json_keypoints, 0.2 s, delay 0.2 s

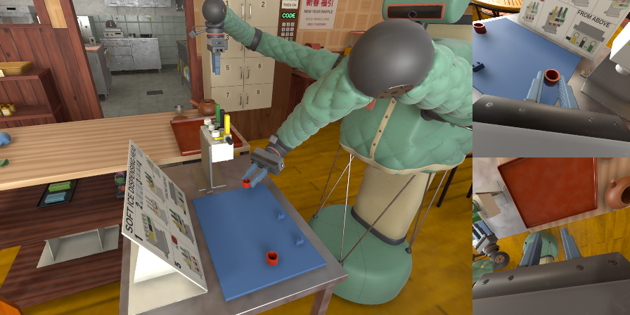R 624 -409 323, 0 0 -100, -15 -99 0, 36. L 673 -11 51, 86 33 -38, 36 -93 0, 26. Base. Camera 993 563 519, -37 -78 -50, -91 42 1
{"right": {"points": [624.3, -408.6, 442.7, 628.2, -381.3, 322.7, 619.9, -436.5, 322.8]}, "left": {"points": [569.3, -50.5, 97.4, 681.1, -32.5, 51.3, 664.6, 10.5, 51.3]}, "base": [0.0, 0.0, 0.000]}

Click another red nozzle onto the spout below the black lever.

{"right": {"points": [623.9, -409.0, 442.8, 627.9, -381.8, 322.7, 619.6, -437.0, 322.9]}, "left": {"points": [544.5, -113.7, 110.3, 655.4, -122.3, 64.1, 655.2, -102.3, 64.2]}, "base": [0.0, -0.1, 0.000]}
